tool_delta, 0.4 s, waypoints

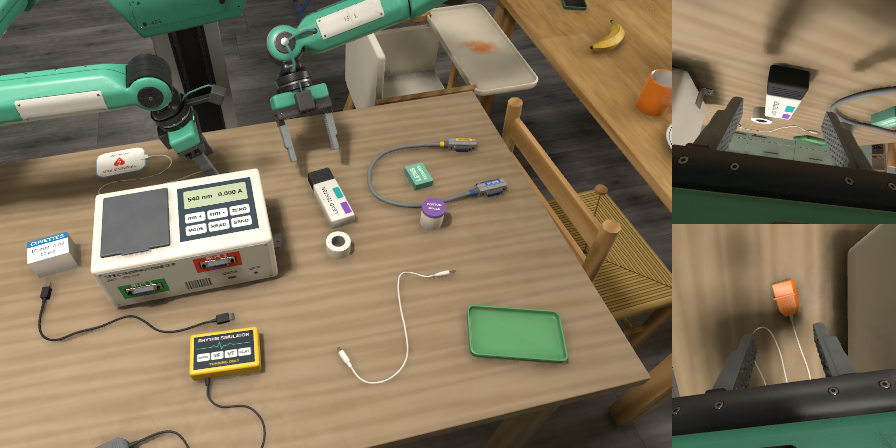R -254 739 741, 27 96 8, 30 -1 -95, 58. L -49 748 782, 26 72 -64, 93 0 37, 80. Base. Camera 817, 0 79 62, 100 1 0

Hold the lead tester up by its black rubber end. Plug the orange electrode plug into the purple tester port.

R506506560501500498500 L505502558
